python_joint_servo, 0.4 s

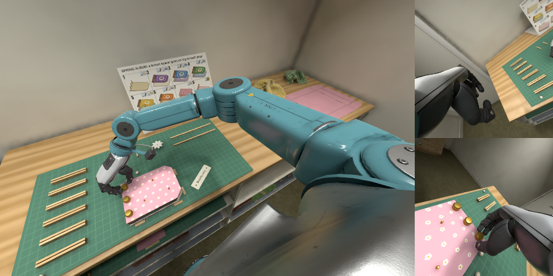R joints 89 16 -97 81 105 -48 -39, 479 41 57, 1 -1 -100, -9 100 -1, 20, tips 11 29 123, 25 63 125, 6 65 125. L joints 59 109 -18 123 104 -77 26, 362 416 356, 0 0 -100, -100 0 0, 13, tips 17 -27 107, 17 -67 108, 6 -44 74. Torso joints 284. Base. Head -37 47. Camera 141 -48 519, 54 -41 -73, -60 -80 0
right.servo_j([1.547, 0.282, -1.688, 1.411, 1.825, -0.846, -0.689])
right.gripper.move(0.020)
right.move_thumb(0.011, 0.029, 0.123)
right.move_index(0.025, 0.063, 0.125)
right.move_middle(0.006, 0.065, 0.125)
left.servo_j([1.033, 1.907, -0.320, 2.153, 1.814, -1.343, 0.462])
left.gripper.move(0.013)
left.move_thumb(0.017, -0.027, 0.107)
left.move_index(0.017, -0.067, 0.108)
left.move_middle(0.006, -0.044, 0.074)
torso.move(0.284)
base.move(0.000, 0.000, 0.000)
head.move(-0.644, 0.821)

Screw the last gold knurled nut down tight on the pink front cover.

right.servo_j([1.483, 0.112, -1.559, 1.057, 2.012, -1.252, -1.350])
right.gripper.move(0.021)
right.move_thumb(0.014, 0.028, 0.124)
right.move_index(0.024, 0.065, 0.125)
left.servo_j([1.032, 1.906, -0.317, 2.154, 1.814, -1.344, 0.464])
left.move_index(0.018, -0.067, 0.108)
base.move(0.000, 0.000, -0.001)
